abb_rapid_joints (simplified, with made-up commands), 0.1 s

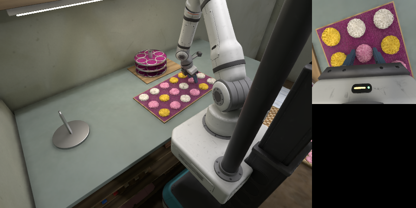R joints 19 36 124 -62 28 -43, 448 -233 830, -6 -42 -91, -99 15 0, 53. Torso joints 500. Base. Camera -183 499 1469, 61 -43 -67, -60 -80 -4
MoveAbsJ [19.3,36.4,124.4,-61.6,28.1,-43.3], v10, fine, tool0;
g_MoveTo 53.2;
Set_torso [499.8];
Set_base [0.0,0.0,0.0];

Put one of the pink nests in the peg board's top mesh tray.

MoveAbsJ [19.3,35.9,124.5,-61.0,28.2,-43.9], v30, fine, tool0;
g_MoveTo 50.2;
